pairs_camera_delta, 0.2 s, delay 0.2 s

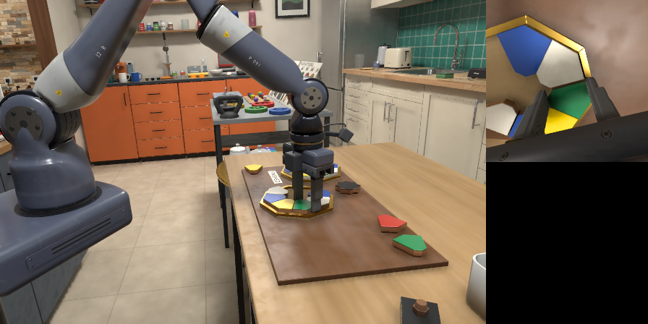R 136 83 737, 5 95 31, 48 25 -84, 48. Base. Camera 348, -5 -95 -30

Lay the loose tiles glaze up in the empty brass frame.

position x=+0 y=+1 z=-1 grip=+10
